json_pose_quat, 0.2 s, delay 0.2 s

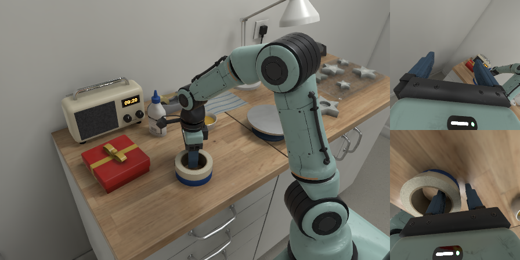R 7 -546 892, 0 0 -100, -44 -90 0, 48. L 227 68 1233, 56 -81 -14, -74 -57 36, 94. Camera 399 -19 1510, -48 -63 -61, -81 59 3
{"right": {"position": [0.007, -0.546, 0.892], "rotation": [0.000, -0.974, 0.226, 0.001], "gripper": 0.048}, "left": {"position": [0.227, 0.068, 1.233], "rotation": [0.405, 0.724, -0.221, 0.513], "gripper": 0.094}}

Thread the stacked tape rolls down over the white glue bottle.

{"right": {"rotation": [0.001, -0.974, 0.226, 0.001], "gripper": 0.008}, "left": {"position": [0.227, 0.069, 1.233]}}
